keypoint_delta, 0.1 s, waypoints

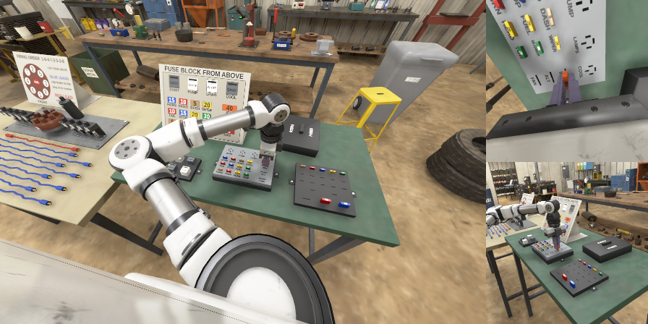R 87 470 394, 0 100 1, 24 -1 97, 8. Base. Camera 541, 0 77 64, 100 0 0

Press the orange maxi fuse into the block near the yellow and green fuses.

R500520499502500508498500493 B500500500
